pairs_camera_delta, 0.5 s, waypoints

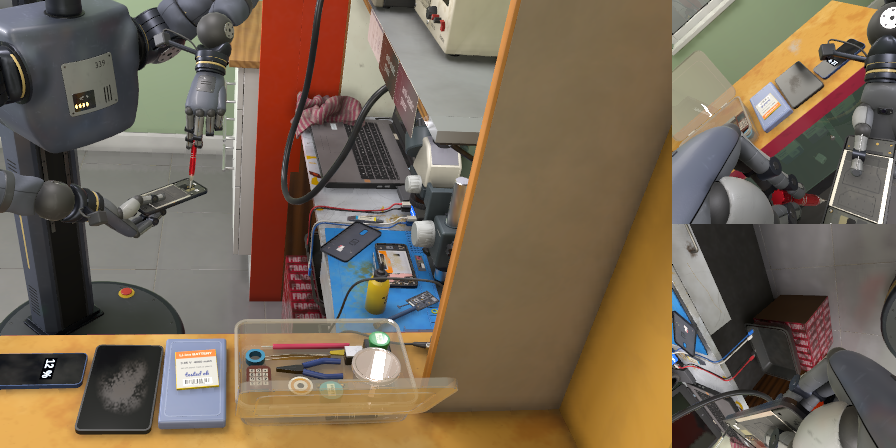R -356 -43 1457, 68 -47 56, 13 83 54, 2, tips 15 36 124, 21 53 125, 4 53 125, -11 49 120, -27 49 109. L -282 -165 1432, -15 84 52, -2 -53 85, 0, tips 14 -39 125, 25 -53 126, 6 -49 124, -10 -41 59, -21 -40 54. Camera 1711, 10 -83 -55

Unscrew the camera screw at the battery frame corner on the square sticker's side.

R: position x=+0 y=+0 z=+0 rotation rx=+0.0 ry=-0.1 rz=+0.1 grip=-2 thumb thumb_x=+2 thumb_y=+29 thumb_z=-13 index index_x=-2 index_y=-21 index_z=-11 middle middle_x=+0 middle_y=-4 middle_z=-2 ring ring_x=+0 ring_y=-5 ring_z=-2 little little_x=+0 little_y=+0 little_z=+0 | L: position x=+1 y=+0 z=-3 rotation rx=-3.1 ry=+33.3 rz=+13.5 thumb thumb_x=+1 thumb_y=-7 thumb_z=-2 index index_x=-1 index_y=+4 index_z=-1 middle middle_x=+0 middle_y=-1 middle_z=+0 ring ring_x=+0 ring_y=+0 ring_z=-1 little little_x=+0 little_y=-1 little_z=+0
